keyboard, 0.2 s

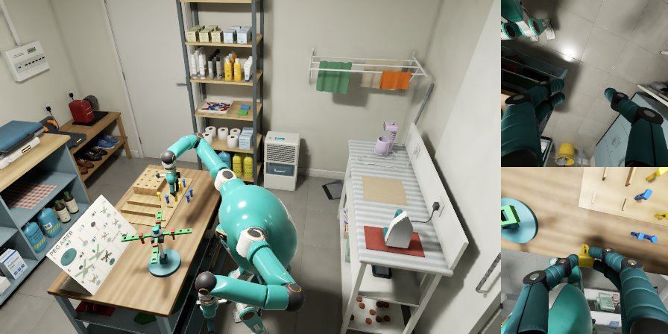R -435 1121 1343, -2 100 1, -4 -1 100, 16, tips 0 -17 145, 12 14 146, -12 18 147. L -164 1159 634, -1 100 -1, 13 -1 -99, 59, tips 0 39 145, 12 -37 146, -12 -37 146. Base. Camera 2201, -1 58 81, 100 2 0

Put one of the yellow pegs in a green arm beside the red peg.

R> d13 r11 s44 q1 x15
